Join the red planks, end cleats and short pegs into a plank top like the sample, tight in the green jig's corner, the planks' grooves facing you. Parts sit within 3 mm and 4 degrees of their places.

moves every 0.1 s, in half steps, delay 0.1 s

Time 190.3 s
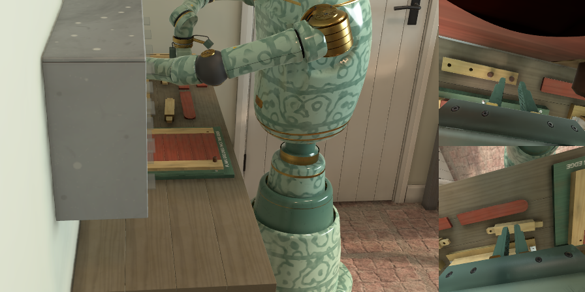C526 R477690753500600499512499401012e494626823 L427705682474597497488500599028e500637645

L488538497
L492532497
L496518499
L498506499499500502472
L500500500
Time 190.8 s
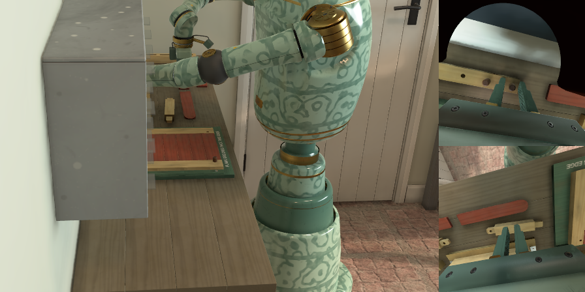C526 R477690753500600499512499401012e494626823 L424713681475597497488500599027e501639654

hold
hold
L501498498
L501490498
L501482498
L500470500500500500500
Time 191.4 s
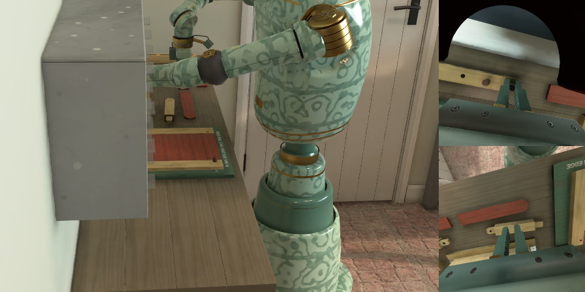C526 R477690753500600499512499401012e494626823 L424713681474597497488500599012e501640653

L503458502
L520450513e492478454
L549444527
L581474544
L600502556
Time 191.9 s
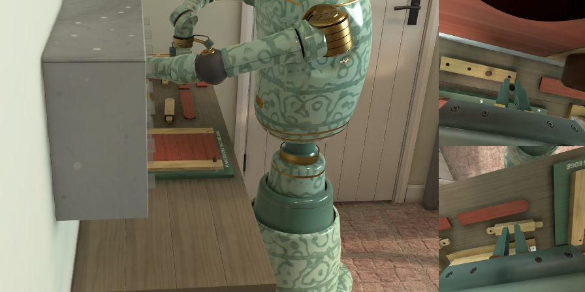C526 R477690753500600499512499401012e494626823 L429703684473596497488500599012e500636643

L589512553
L568508539501500496500
L539506521
L514504507501500498500
hold
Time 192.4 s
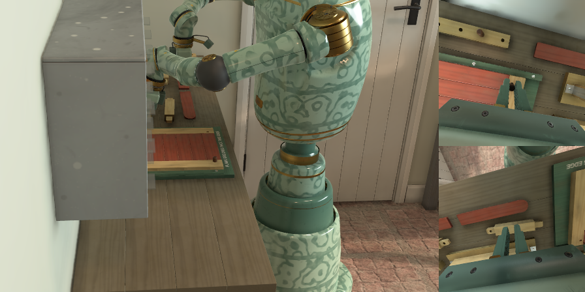C526 R477690753500600499512499401012e494626823 L447704695474597497488500599012e501638638

hold
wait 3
L502502504
L502506504
L499508502
L496508499
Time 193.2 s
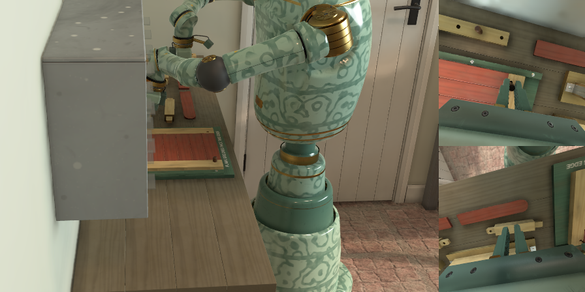C526 R477690753500600499512499401012e494626823 L448705695474597497489500599012e501639638

L497508498
L501510496
L502514497
L503522499
hold
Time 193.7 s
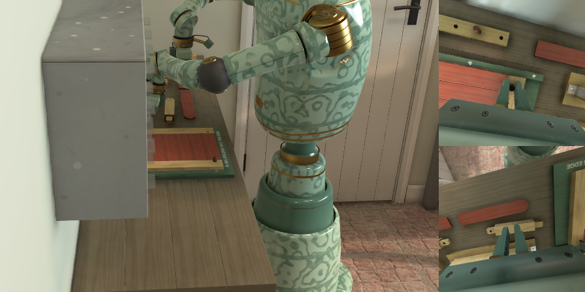C526 R477690753500600499512499401012e494626823 L447707695474596497489500599012e501640638

L501518498
hold
hold
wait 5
L501512498500500500510
L501512498500500500508
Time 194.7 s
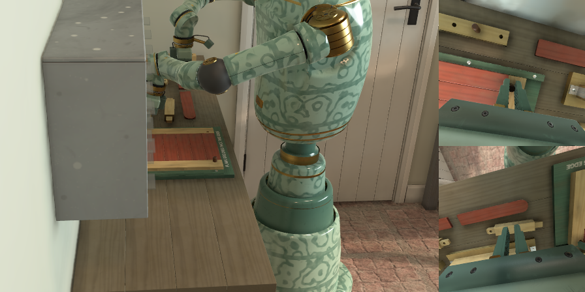C526 R477690753500600499512499401012e494626823 L447708695474596497489500599012e502640639

hold
hold
hold
L502494501500500493500
L502486501501500484500
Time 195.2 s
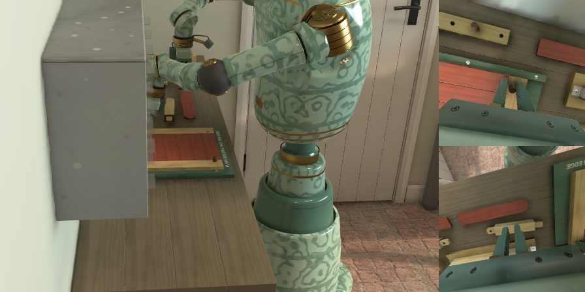C526 R477690753500600499512499401012e494626823 L447709695474597497489500599020e502641639

L502474501503500478500
L504468501502500471500
L506470502501500472500
L505478503503500478500
L503488502
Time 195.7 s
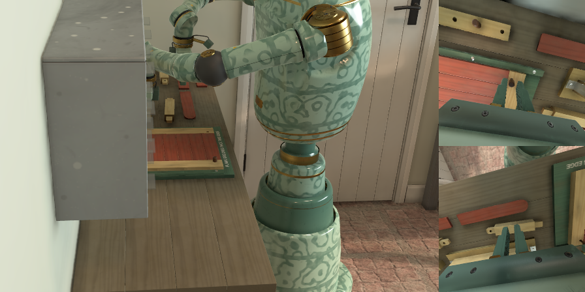C526 R477690753500600499512499401012e494626823 L448703696496600498489501599020e500637645

hold
hold
L501500498500500500480
hold
hold
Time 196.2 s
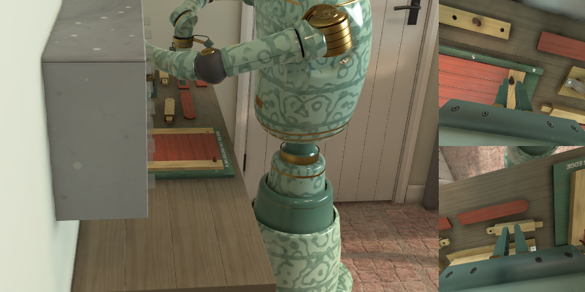C526 R477690753500600499512499401012e494626823 L448702696500600499489501599000e500636646

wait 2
L500506500
L500516500
L502522501
L503526499
L501534498
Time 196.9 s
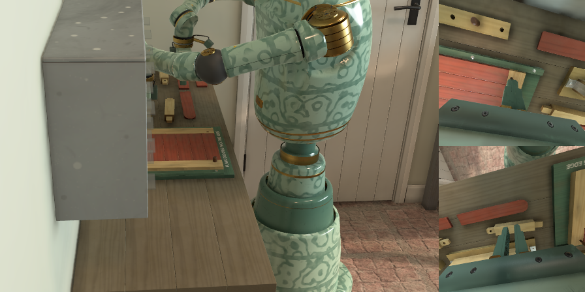C526 R477689753500600499512499401012e494626823 L448703696499600499489501599000e500637647

L501536498
L501530498
L502522497
hold
hold
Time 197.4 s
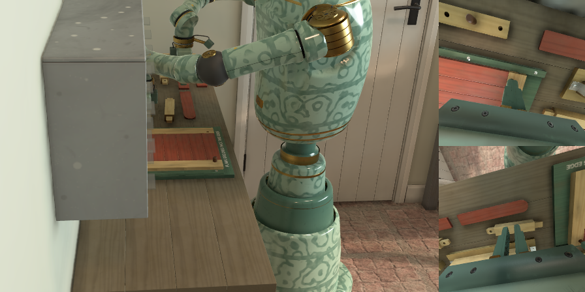C526 R477690753500600499512499401012e494626823 L448707696499600499489501599000e501638648

L502524497
L502530497
hold
hold
hold
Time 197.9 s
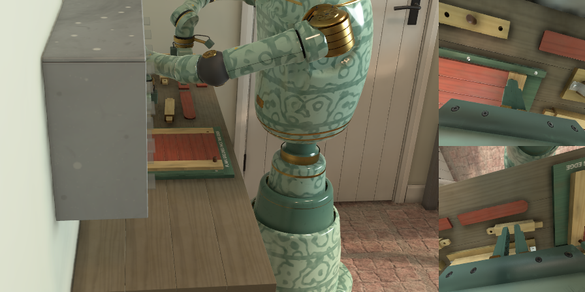C526 R477689753500600499512499401012e494626823 L448707696499600499489501599000e501639648

L501520498
L503512499
L503502499
L501492498e495488497
L495478492
L486468481499500504513
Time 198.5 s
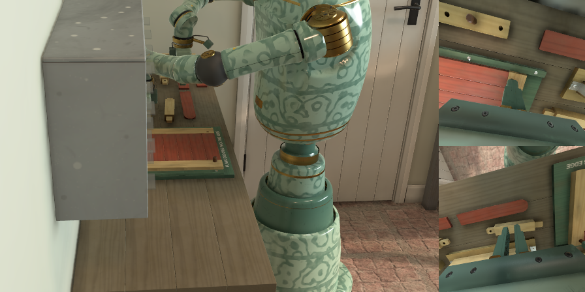C526 R477690753500600499512499401012e494626824 L448706696500600499489501599000e500638648

L463484450498500513500
L442504421497500522521
L430512406497500527500
L432512410499500528505
L445508426497500522500
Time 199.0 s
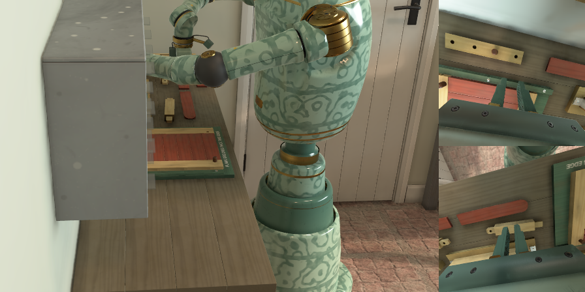C526 R477690753500600499512499401012e494626823 L437704681486599498489501599023e500636638

L463506447499500516500
L481502474
L494502491
hold
hold
